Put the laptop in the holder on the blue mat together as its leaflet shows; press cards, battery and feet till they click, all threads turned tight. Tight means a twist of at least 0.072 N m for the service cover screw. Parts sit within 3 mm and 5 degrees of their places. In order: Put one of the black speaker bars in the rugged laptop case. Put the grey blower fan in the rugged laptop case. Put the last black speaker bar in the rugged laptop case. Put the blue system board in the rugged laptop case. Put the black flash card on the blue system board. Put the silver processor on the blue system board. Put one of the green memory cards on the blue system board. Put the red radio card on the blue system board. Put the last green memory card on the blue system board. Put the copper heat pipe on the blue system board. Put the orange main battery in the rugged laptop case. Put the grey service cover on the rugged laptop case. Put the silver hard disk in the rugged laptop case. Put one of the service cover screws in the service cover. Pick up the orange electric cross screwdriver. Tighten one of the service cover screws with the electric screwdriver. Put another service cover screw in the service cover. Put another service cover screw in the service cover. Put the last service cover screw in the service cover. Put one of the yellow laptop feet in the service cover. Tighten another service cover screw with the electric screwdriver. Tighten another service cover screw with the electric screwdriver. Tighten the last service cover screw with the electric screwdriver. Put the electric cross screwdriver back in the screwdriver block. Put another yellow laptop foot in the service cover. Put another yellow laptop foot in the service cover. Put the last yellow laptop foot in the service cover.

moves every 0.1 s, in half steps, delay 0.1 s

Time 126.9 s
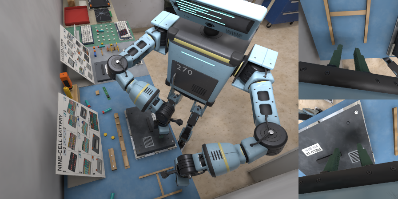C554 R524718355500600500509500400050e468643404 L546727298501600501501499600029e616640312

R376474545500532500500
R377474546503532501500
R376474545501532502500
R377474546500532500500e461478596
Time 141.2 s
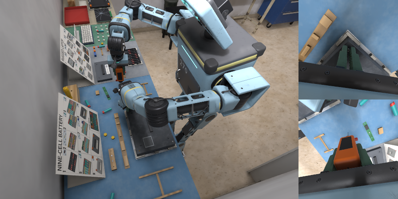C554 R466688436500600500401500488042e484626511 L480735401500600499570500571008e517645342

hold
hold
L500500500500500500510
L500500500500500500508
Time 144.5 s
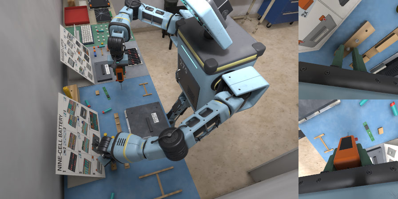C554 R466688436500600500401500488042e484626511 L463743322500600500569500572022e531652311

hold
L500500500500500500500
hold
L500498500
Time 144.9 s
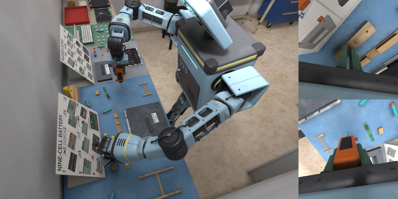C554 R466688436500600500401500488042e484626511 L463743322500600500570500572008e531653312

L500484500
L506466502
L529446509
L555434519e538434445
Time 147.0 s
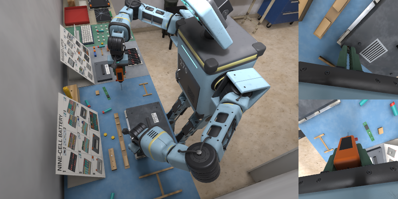C554 R466688436500600500401500488042e484626511 L499732334500600500570500572008e550637290

L500510500
L500510500
hold
L500502500
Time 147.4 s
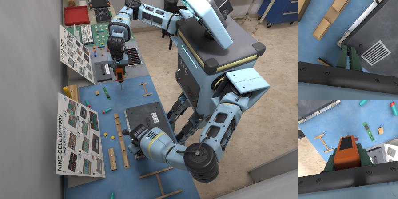C554 R466688436500600500401500488042e484626511 L499735333500600500570500572008e550639291

hold
hold
L500502500498500499510
L500502500498500499508
hold
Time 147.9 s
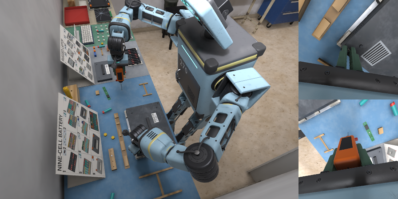C554 R466688436500600500401500488042e484626511 L499735333500600500570500572014e550639291

hold
L500490500
L500476500
L470468497
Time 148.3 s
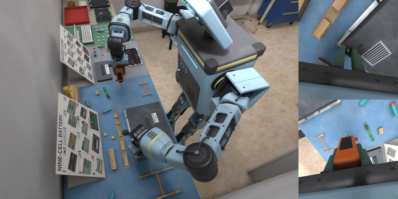C554 R466688436500600500401500488042e484626511 L499735333500600499570500572016e549639291

L414474489e459492532
L379486486502500501506e436504552
L374498487
L387510487
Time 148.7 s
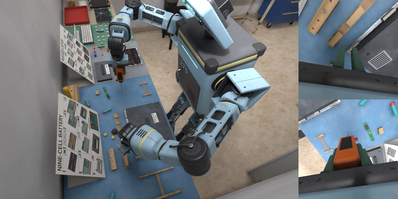C554 R466688436500600500401500488042e484626511 L483729332500600500570500572016e542637297

L408524487
L430536489
L462532495
L486522498
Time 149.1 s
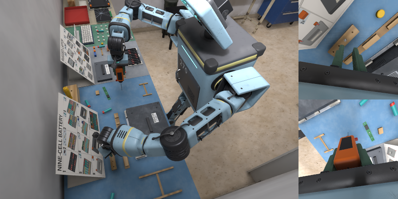C554 R466688436500600500401500488042e484626511 L462734329501600500570499572022e530647311

hold
hold
hold
L500502500
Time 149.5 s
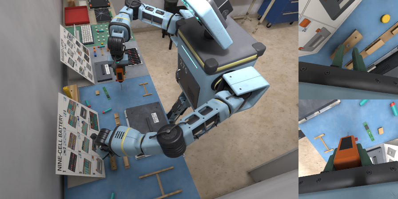C554 R466688436500600500401500488042e484626511 L460737329500600500570500572022e529649313

hold
hold
L502524499
L502546499e495524517
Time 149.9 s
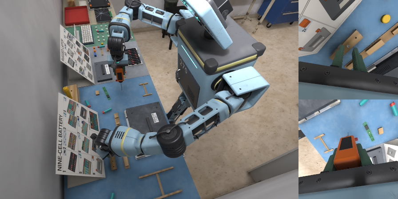C554 R466688436500600500401500488042e484626511 L460737329500600500570500572022e529649313

L502536501
L498508499500500500478
L500500500
hold
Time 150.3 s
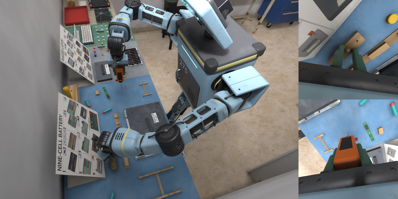C554 R466688436500600500401500488042e484626511 L461743329500600500570500572020e529653316

hold
L500498500
L500484500
L505466504
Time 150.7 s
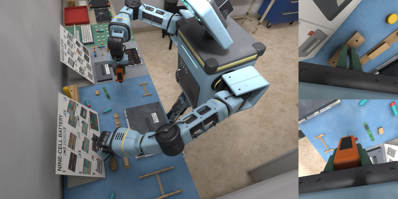C554 R466688436500600500401500488042e484626511 L461743329500600500570500572008e528653316

L521444527
L542432555
L562442577e516440469
L576468594e510454482
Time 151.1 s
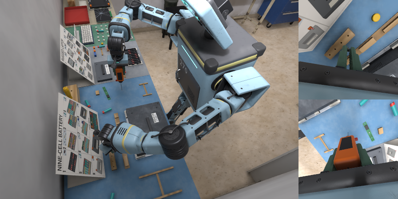C554 R466688436500600500401500488042e484626511 L465732335500600500570500572008e531644310

L584488603e501472496
L585496607e493482508
L583498606e486488519
L583502607e479494529
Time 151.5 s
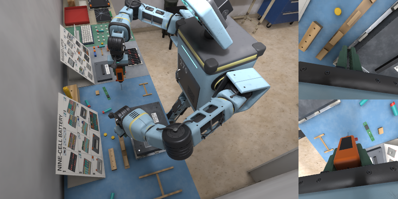C554 R466688436500600500401500488042e484626511 L482727357499600500570500572008e532636308

L583502605e474498538
L583500605
L583500605501498498500
L583502605
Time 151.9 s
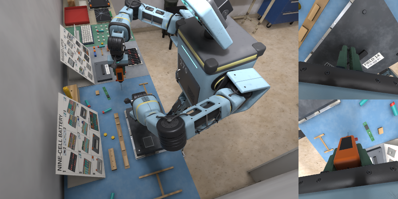C554 R466688436500600500401500488042e484626511 L501727380500600500570500572008e526635316

L583502607e463514581
L581504604498500499500
L569506590
L556508571
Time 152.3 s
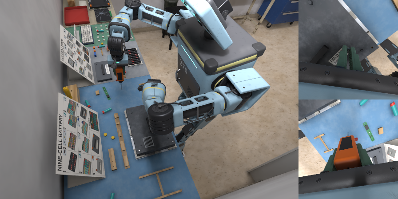C554 R466688436500600500401500488042e484626510 L519728403500600500569500572008e518639333

L536510546
L516510522
L506506508
hold
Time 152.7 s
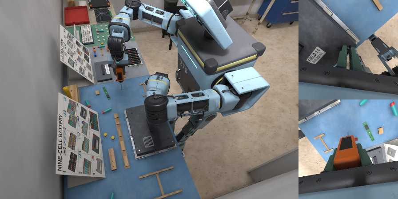C554 R466688436500600500401500488042e484626511 L527730415500600500569500572008e516643344

hold
L502510499
L504518499502500501500
L502518501
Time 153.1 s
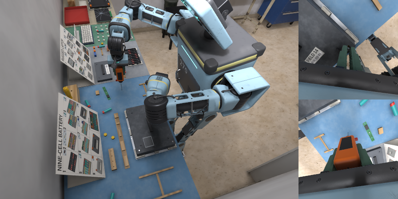C554 R466688436500600500401500488042e484626511 L528731415500600500569500572008e516644344

L501512498
L500510500
L500510500
L500506500
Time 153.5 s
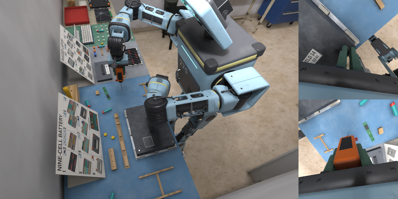C554 R466688436500600500401500488042e484626511 L528734415500600501569500572008e516646344

L500502500
hold
hold
L500502500500500500510
L500502500500500500508
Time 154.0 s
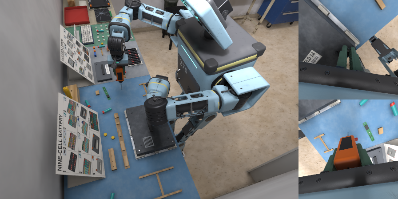C554 R466688436500600500401500488042e484626511 L528735415500600501569500572008e516647344

L500500500
hold
L500490500
L500476500e498478501
